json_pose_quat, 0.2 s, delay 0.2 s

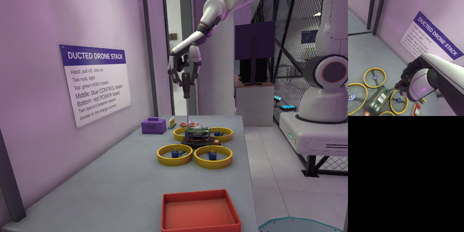R 572 68 1145, 0 0 -100, 98 21 0, 26, tips 22 41 176, 34 87 178, 9 89 178, -15 61 79, -31 60 73. Base. Camera 383 887 1215, 28 -93 -25, -96 -27 -8
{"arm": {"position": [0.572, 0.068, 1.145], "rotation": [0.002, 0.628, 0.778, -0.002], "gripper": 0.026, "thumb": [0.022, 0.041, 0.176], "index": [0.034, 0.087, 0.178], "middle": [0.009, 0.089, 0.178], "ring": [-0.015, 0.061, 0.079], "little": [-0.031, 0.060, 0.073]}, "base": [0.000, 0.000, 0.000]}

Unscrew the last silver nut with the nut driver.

{"arm": {"position": [0.573, 0.068, 1.147], "rotation": [0.003, 0.481, 0.877, 0.005], "gripper": 0.011, "thumb": [0.023, 0.059, 0.172], "index": [0.032, 0.078, 0.175], "middle": [0.009, 0.079, 0.174], "ring": [-0.015, 0.062, 0.079]}}
